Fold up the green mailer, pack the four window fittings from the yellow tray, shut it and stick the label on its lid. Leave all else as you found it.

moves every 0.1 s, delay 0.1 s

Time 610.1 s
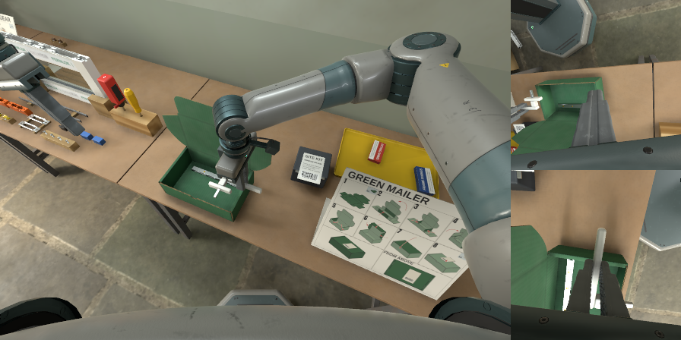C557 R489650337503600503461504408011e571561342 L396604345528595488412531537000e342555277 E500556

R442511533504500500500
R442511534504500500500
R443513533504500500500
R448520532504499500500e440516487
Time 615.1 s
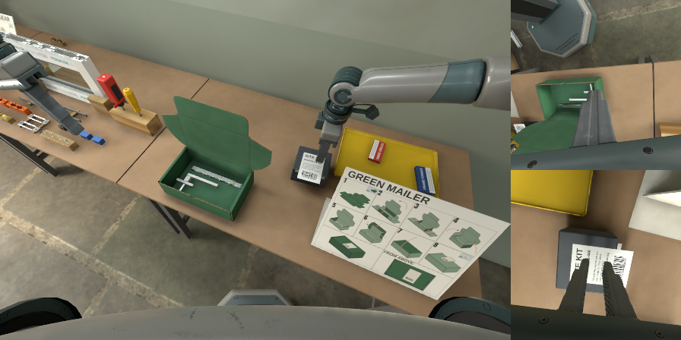C557 R557655365501600500468500405021e624557323 L396604345529595488412531537000e342555277 E500556

R571499497500498500500e538496466
R570499496500498500500e535495466
R570500495500498500500e534497464
R570499495500498500500e529497467
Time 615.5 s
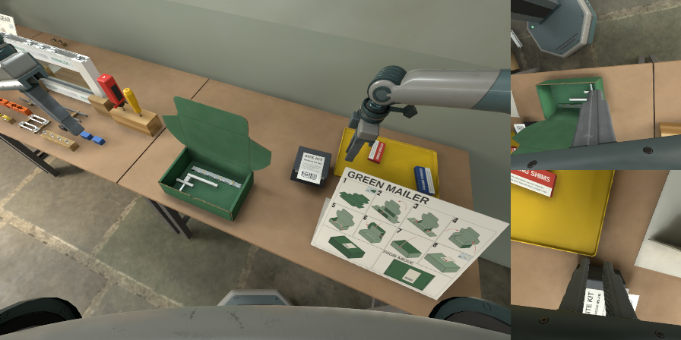C557 R580655366500600500470500405021e638556311 L396604345529595488412531537000e342555277 E500556

R570499495500498499500
R570499496501498499500
R570499495501498499500
R570499495500498500500
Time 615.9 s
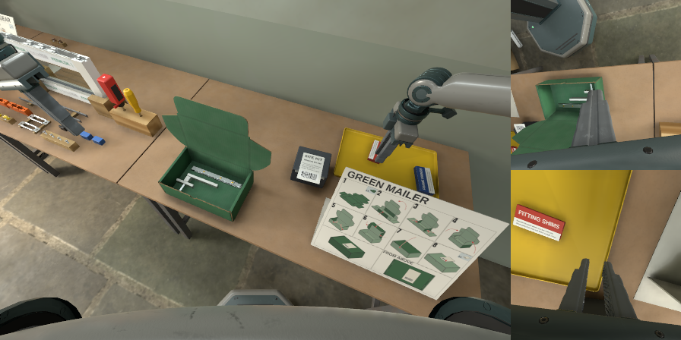C557 R604655365500600500472500404021e648555299 L396604345529595488412531537000e342556277 E500556

R570499495500498500500e516499474
R570499496500498500500e512498480
R570498496500498499500
R566498496500498499500
